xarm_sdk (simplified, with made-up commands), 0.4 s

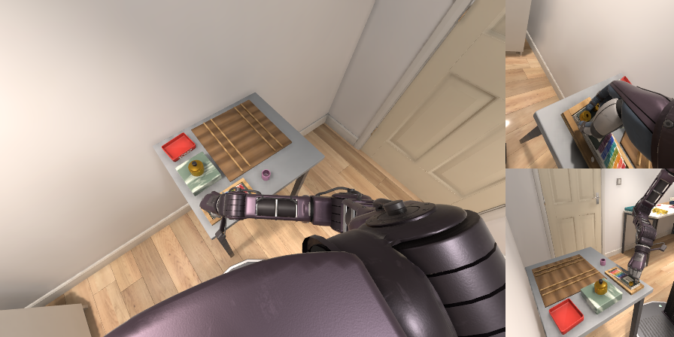R 361 14 825, 0 0 -100, 77 64 0, 12, tips 12 22 104, 13 57 105, 6 37 56, -8 34 50, -18 34 46. Base. Head -22 61. Camera 111 -27 1508, 46 -18 -87, -37 -93 0
arm.set_servo_cartesian([361.0, 13.7, 824.8, 180.0, 0.3, 129.5])
arm.set_gripper_position(130)
arm.move_thumb(11.6, 21.9, 104.0)
arm.move_index(12.9, 56.9, 105.0)
arm.move_middle(5.8, 36.8, 56.4)
arm.move_ring(-8.5, 34.3, 50.5)
arm.move_little(-18.3, 33.8, 45.8)
base.move(0.0, 0.0, 0.0)
head.move(-21.7, 60.5)

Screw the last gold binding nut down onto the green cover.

arm.set_servo_cartesian([361.8, 13.0, 824.7, 180.2, -0.4, 172.3])
arm.set_gripper_position(142)
arm.move_thumb(12.7, 21.6, 105.0)
arm.move_index(12.9, 57.8, 104.8)
arm.move_middle(4.8, 36.8, 61.4)
arm.move_ring(-8.4, 33.6, 53.5)
arm.move_little(-17.4, 33.1, 48.1)
base.move(0.0, -0.2, 0.0)
